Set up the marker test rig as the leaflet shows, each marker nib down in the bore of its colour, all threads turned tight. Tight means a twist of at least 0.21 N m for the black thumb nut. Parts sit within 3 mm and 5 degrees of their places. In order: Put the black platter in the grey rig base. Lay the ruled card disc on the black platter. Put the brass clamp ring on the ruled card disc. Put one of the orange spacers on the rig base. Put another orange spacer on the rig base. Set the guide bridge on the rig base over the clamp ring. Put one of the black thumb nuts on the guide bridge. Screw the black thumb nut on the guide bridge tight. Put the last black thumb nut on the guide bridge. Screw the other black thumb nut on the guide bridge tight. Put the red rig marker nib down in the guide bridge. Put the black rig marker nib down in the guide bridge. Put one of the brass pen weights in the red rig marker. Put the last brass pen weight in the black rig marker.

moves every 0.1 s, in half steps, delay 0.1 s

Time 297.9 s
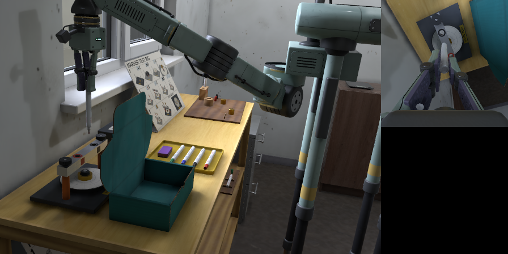C519 R437558496501600500581499441012e518535496

B500526500
B500522500
B500516500
B500511500
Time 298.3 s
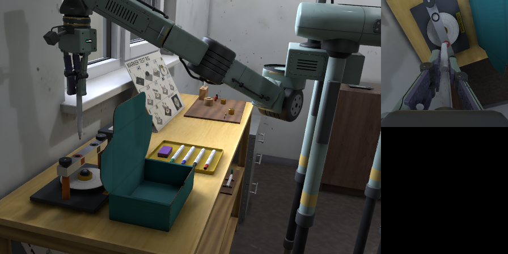C519 R435558486501600500581499441012e516535485

B500506500
hold
hold
hold
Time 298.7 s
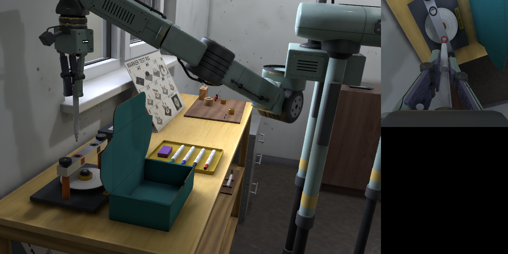C519 R434558482501600500581499441012e515535482

hold
hold
R500516500
R502532499
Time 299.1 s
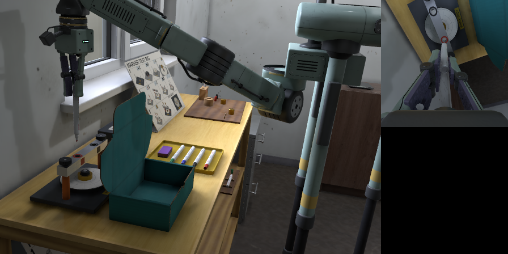C519 R434558482501600500581499441012e515535482

R501538498
R501532498
R500518500
R500508500
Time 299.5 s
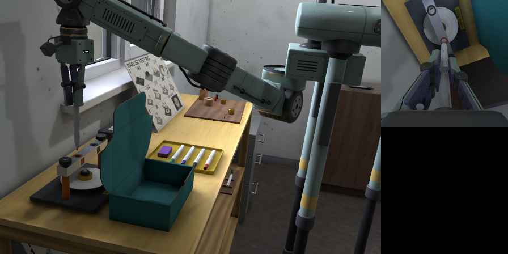C519 R434565481501600500581499441012e516539479

hold
hold
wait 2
R500512500
R500526500
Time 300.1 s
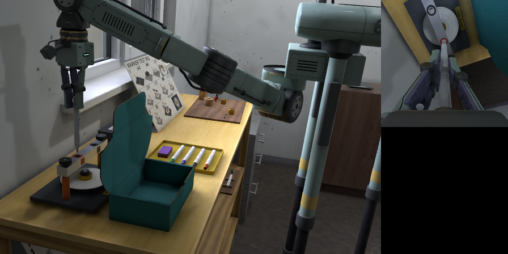C519 R434566482501600500581499441012e517540478

R500532500
R500526500
R500516500
hold
